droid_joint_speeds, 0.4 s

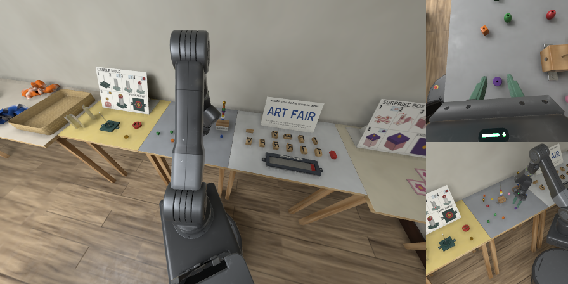R joints 24 52 90 45 44 61, 510 -133 47, 25 43 -87, 87 -50 0, 44. Torso joints 497. Base. Camera -97 -28 733, 59 -22 -77, -35 -94 0

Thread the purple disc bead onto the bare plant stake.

[0.01, 0.15, -0.02, 0.09, -0.08, -0.13, 0.60, 0.000, 0.000, 0.000, 0.000]
